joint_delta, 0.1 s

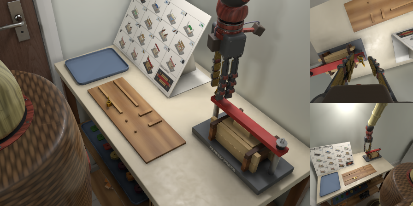R joints -7 27 36 85 0 31 -165, 606 73 166, 0 0 -100, 14 99 0, 48. Torso joints 405. Camera 140 -510 732, 32 69 -66, 91 -42 0

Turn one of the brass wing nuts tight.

R500501499499495503505462
